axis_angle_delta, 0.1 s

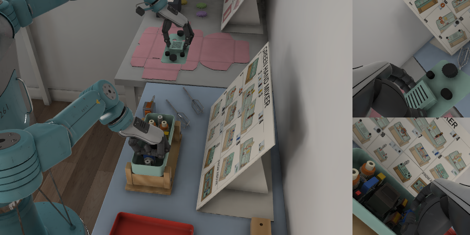R 542 -144 84, 0 1 -100, 99 -16 0, 0, tips 18 38 103, 19 61 106, 6 43 72. L 623 340 146, 1 -3 -100, -99 17 -2, 41, tips 16 -19 125, 25 -75 125, 6 -75 125. Base. Camera 603 -784 768, 1 76 -65, 100 -2 -1

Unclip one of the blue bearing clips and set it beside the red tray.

right position: -0.2 0.1 -0.2; rotation: -0.05 0.85 0.52 0.2; thumb: 0.1 0.9 -0.3; index: 0.2 -1.3 -0.6; middle: 0.0 0.0 -0.3
left position: 0.0 0.0 0.1; gripper: 2.7; thumb: 0.3 -3.9 -1.4; index: -0.2 2.0 -0.5; middle: -0.1 2.0 -0.7
base: 0.0 0.0 0.0
